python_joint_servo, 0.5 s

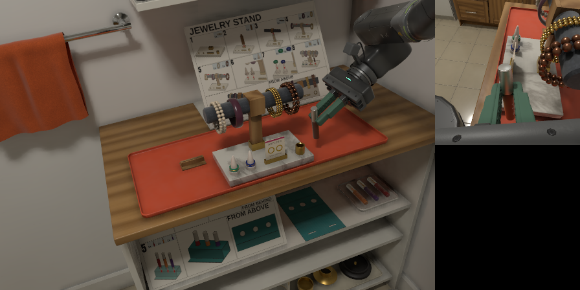R joints -14 33 77 54 93 55, 450 246 114, -45 72 -53, 80 59 13, 14. Torso joints 253. Base. Camera -316 320 569, 81 18 -56, 15 -98 -11
arm.servo_j([-0.249, 0.570, 1.346, 0.941, 1.630, 0.961])
arm.gripper.move(0.014)
torso.move(0.253)
base.move(0.000, 0.000, 0.000)

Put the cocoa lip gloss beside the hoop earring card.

arm.servo_j([-0.240, 0.600, 1.414, 1.166, 1.627, 1.073])
arm.gripper.move(0.008)
